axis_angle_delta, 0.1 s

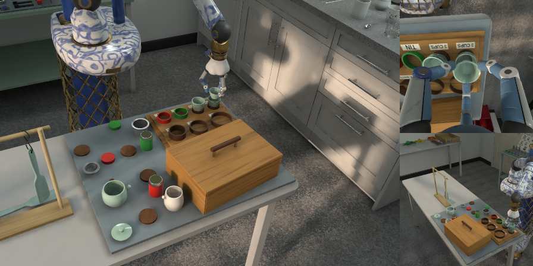R 420 396 113, 0 0 -100, 50 87 0, 48, tips 0 -31 146, 28 17 146, -28 16 146. Base. Camera 1551 -265 979, -68 36 -64, 43 90 6

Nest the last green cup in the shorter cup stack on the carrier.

position: 0.0 -0.1 -0.2; gripper: 3.3; thumb: 0.0 0.7 -0.2; index: -0.9 -0.6 -0.3; middle: 0.7 -0.4 -0.3
